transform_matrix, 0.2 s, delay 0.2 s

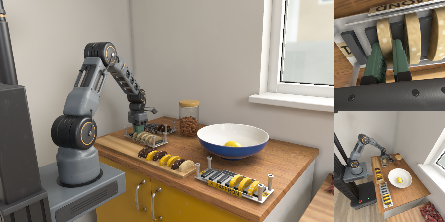R 490 155 934, -1 -1 -100, -12 -99 1, 13. Base. Camera -378 -805 1362, 73 64 -24, 65 -76 -3
matrix: 0.993 -0.119 -0.006 0.490 -0.119 -0.993 -0.007 0.155 -0.005 0.007 -1.000 0.934; gripper: 0.013
base: 0.000 0.000 0.000

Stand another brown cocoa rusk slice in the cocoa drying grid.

matrix: 0.993 -0.121 -0.005 0.490 -0.121 -0.993 -0.007 0.155 -0.005 0.008 -1.000 0.934; gripper: 0.019
